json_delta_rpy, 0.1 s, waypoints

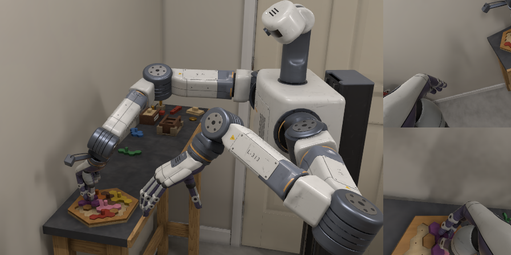R 628 -93 900, -8 6 -100, 57 -81 -9, 3, tips 15 35 125, 24 52 126, 6 55 126, -10 41 60, -21 40 54. L 400 300 1090, 0 0 -100, -100 0 0, 96, tips 15 12 123, 21 -106 124, 4 -106 125, -13 -107 122, -28 -104 102. Base. Camera 473 1265 1672, -11 -92 -38, -99 11 2

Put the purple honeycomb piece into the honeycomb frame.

{"right": {"position": {"x": -1.9, "y": 1.1, "z": -5.2}, "rotation": {"roll": -3.2, "pitch": -4.2, "yaw": 0.2}, "grip": 0.00, "thumb": {"thumb_x": 1.5, "thumb_y": 7.0, "thumb_z": -2.5}, "index": {"index_x": -0.5, "index_y": -2.4, "index_z": -0.8}, "middle": {"middle_x": -0.1, "middle_y": -3.4, "middle_z": -1.6}, "ring": {"ring_x": -0.1, "ring_y": 0.2, "ring_z": -0.1}, "little": {"little_x": 0.8, "little_y": 0.0, "little_z": 0.7}}, "left": {"position": {"x": 0.8, "y": -0.8, "z": -0.1}}}
